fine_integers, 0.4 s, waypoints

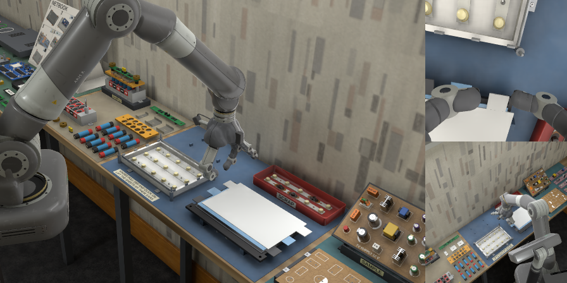R 589 134 63, -1 0 -100, 81 59 -1, 33, tips 0 -29 157, 30 124 157, 0 27 160, -30 125 157. Base. Camera 222 -1080 899, 23 83 -50, 97 -25 3
58938,13358,6337,-14209,-27886,24,3285,0,-2928,15750,3034,12427,15718,0,2688,16014,-3034,12480,15683,0,0,0

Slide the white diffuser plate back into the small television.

60979,11748,5822,-16237,-26872,10,3288,0,-2913,15759,3034,12423,15800,0,2656,16000,-3034,12416,15753,13,0,0
